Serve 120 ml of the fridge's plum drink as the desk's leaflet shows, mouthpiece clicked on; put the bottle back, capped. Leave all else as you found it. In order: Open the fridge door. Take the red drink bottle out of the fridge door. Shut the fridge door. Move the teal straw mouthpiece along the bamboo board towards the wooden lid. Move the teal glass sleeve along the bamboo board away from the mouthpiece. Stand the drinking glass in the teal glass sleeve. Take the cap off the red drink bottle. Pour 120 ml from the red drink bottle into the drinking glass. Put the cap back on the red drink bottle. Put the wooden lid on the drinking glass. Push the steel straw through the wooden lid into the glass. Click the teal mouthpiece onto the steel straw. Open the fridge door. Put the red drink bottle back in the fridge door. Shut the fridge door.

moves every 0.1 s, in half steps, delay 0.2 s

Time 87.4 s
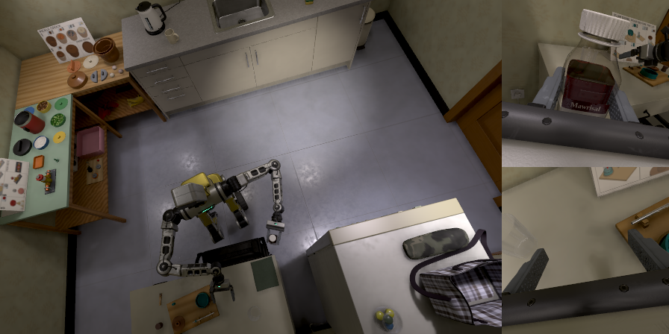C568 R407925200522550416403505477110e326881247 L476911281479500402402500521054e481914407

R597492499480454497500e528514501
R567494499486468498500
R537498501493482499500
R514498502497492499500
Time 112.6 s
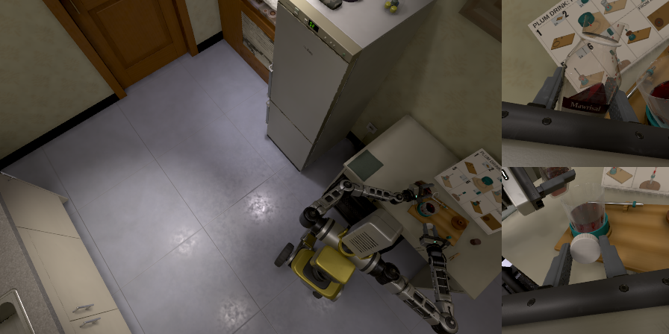C569 R750901310522534591597500476037e717862194 L758888358597501523516570431054e634885359

hold
hold
R488492509498498504500 L486498503
R475482521494496506500 L466500508500498500500
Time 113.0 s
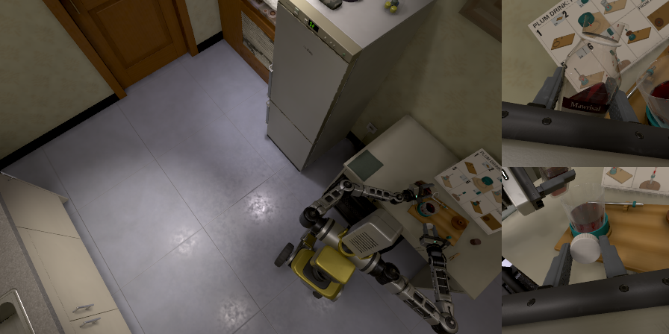C569 R750901310522534591597500476037e717862194 L758888358597500523516571431054e634885359

R456470537486494509500 L441500517
R443460549483494513500 L423500522498498498500
R433454558481492515500 L409500525496498498500
R427452562481490517500 L403500526498498498500
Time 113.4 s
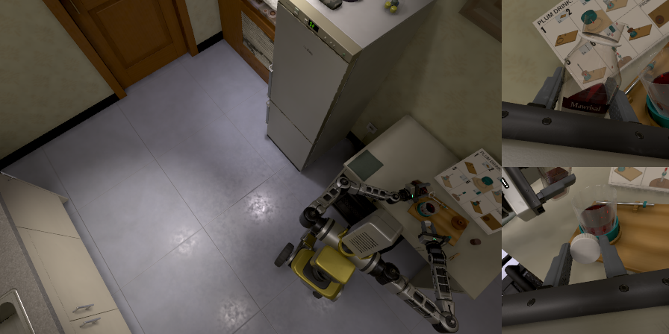C569 R743897316517541589598504479037e721863198 L749888360597501525517570431054e624887368

R425450562481490517500 L401500528498498498500
R425450562479492517500 L401500528498498498500
R427450560479492517500e548492609 L401500528496498498500e449504521
R427450560479492517500e541484616 L401500526496498498500e406510529
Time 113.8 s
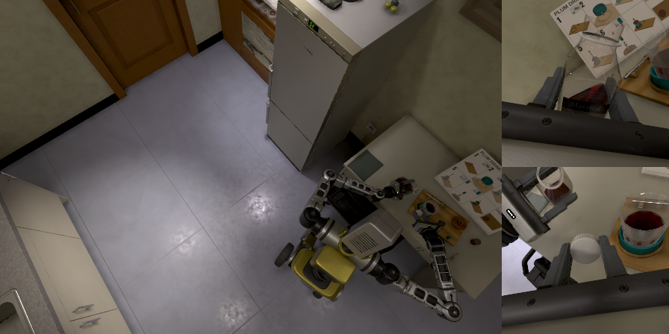C569 R729887327507554584598512484037e729866209 L730888365597500526519569430054e610888377

R427450560479490517500 L403500526498498498500e405510521
R425450560479490517500 L411500525498498498500e411504515
R429454558481492515500 L435500518
R435462556483494515500 L457500512
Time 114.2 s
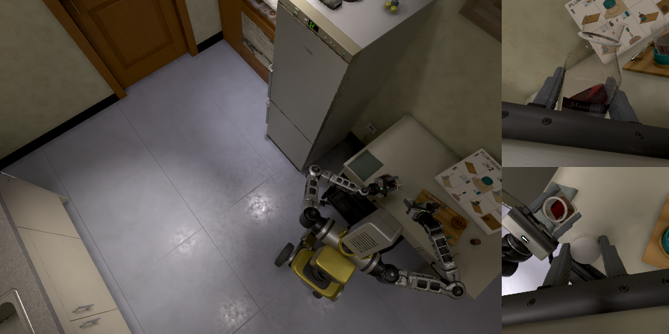C569 R713876340494567574597523488037e738863235 L709888370596500528521567429054e590890384

R451480551489494511500 L480498505
R466498542494496506500 L494498502
R482510527
R493512516500500502500
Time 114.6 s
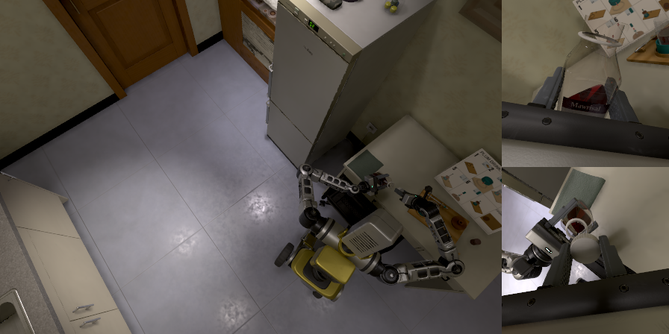C569 R699869353482575564594531490037e737856260 L699888373596500528521566428054e579889385

R498508506
hold
R500500500
hold
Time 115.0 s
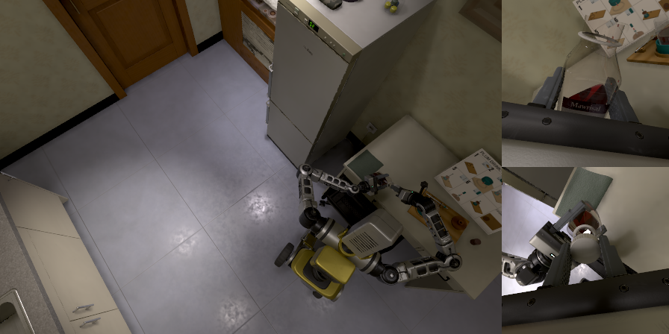C569 R697871357481575563594533490037e737857262 L699888373596500528521566428054e579889385

hold
R498504502
R496510508
R495516512498500498500
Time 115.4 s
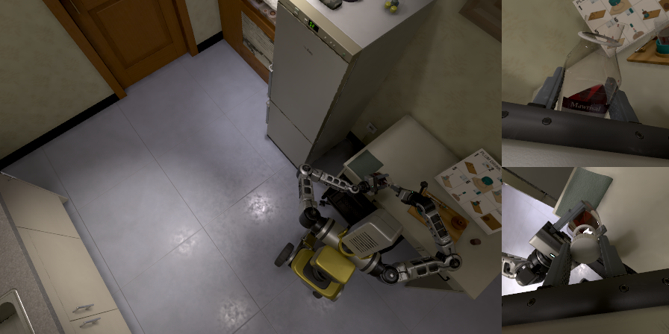C569 R697871357481575563594533490037e737857262 L699888373596500528521566428054e579889385

R493518514
R493518514500502500500
R497514514
R499510510
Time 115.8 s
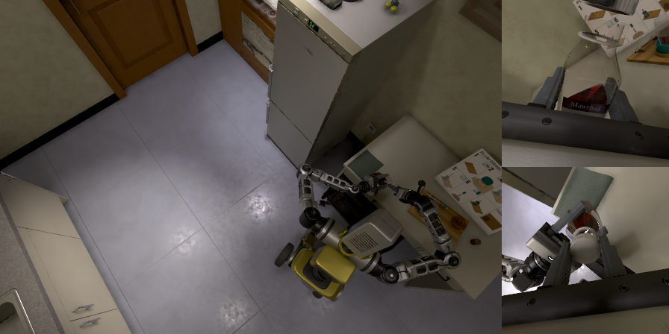C569 R696874359482576563594532489037e736858265 L699888373596500528521566428054e579889385

R498506506500504502500
R498504502495520516500
R498502500490540535500
R500502500485562553500e500500500
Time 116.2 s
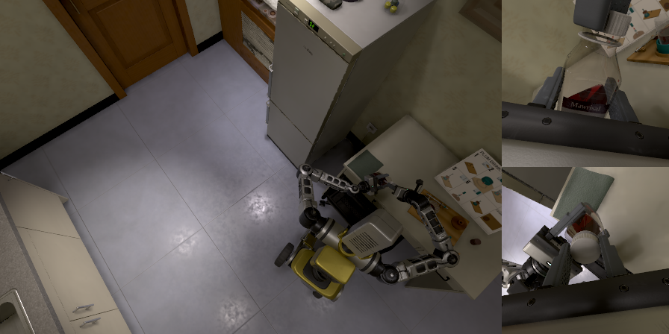C569 R695876361482575563593534486037e736859266 L699888373596500528521566428054e579890385

R500502502482578565500
R498502502482584569500
R498502502482584571500e500496498
R498502502480584571500
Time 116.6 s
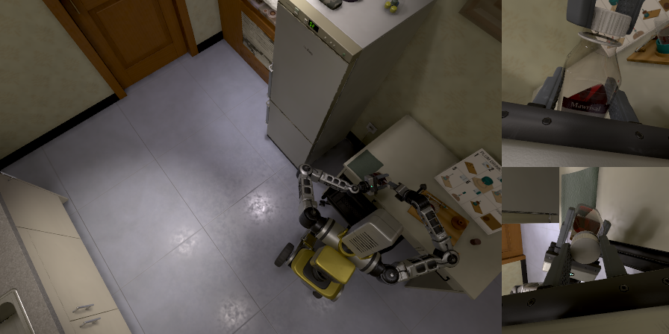C569 R695876361482575563563558449037e736859266 L699888373596500528521566428054e579889385

R498502502480584571500
R498502502482584571500
R498502502482584571500
R498500502480584571500
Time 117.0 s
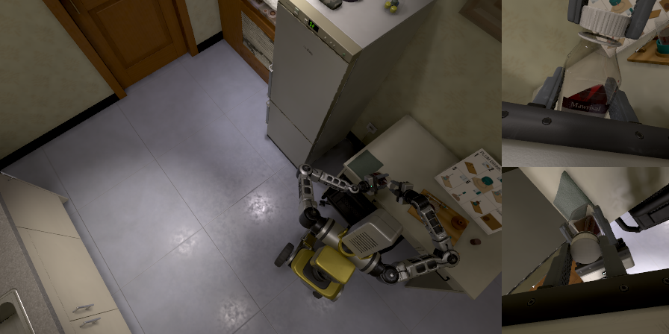C569 R695876361482576563477559423037e736859266 L699888373596500528522566428054e579890385

R498500502480586571500
R498500502482586571500e500498500
R498502504482584571500
R500502504482584571500
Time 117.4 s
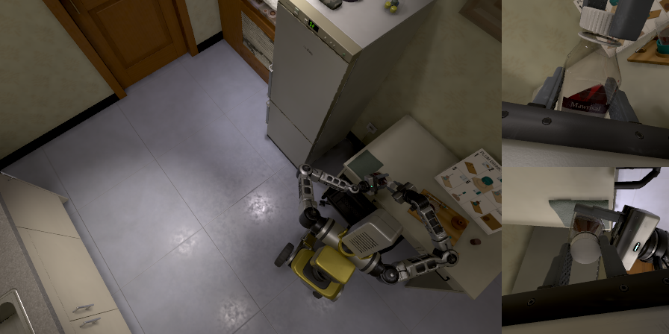C569 R695876361482576563413518454037e736860266 L699888373596499528522566428054e579890385

R500502504480586571500
R500500502480586571500e500498500
R500500502482586571500
R500500502482586571500 L500498494502500500500
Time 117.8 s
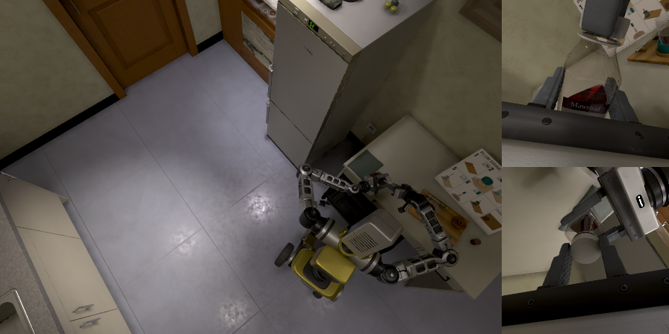C569 R695877361482576563407465515037e736860266 L699888373596500529522566428054e579890385

R500502504480584571500
R502502504480584569500 L500498496
R502502502482584569500e500496498
R502502502483576561500
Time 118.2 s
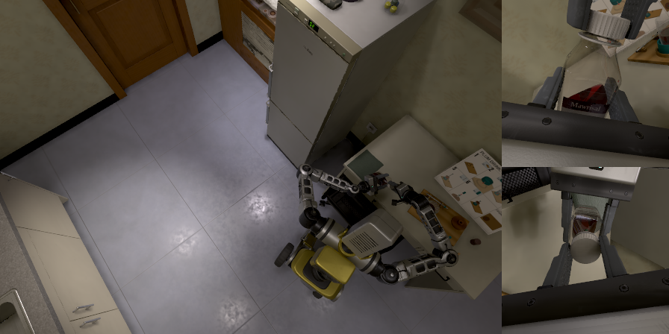C569 R695877361481576563463435567037e736861267 L699888373596500529522566428054e579890385

R500500502485564553500
R500500504488550541500
R502502502492538531500
R502502502495528522500
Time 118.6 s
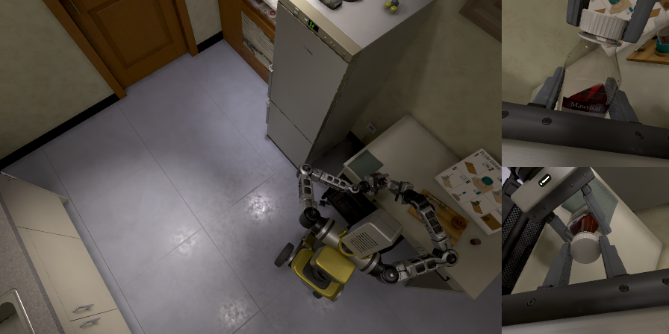C569 R695877361481576563527443577037e736860267 L699888373596501528521566427054e579889385

R502500502495524518500
R500500504497518514500
hold
hold
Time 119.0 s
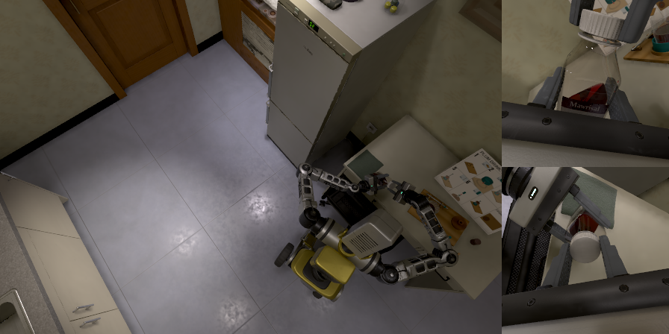C569 R695877361482576563545449573038e736860267 L699888373597502526518566427054e579888386

R500500504498508506520
hold
hold
R500500500
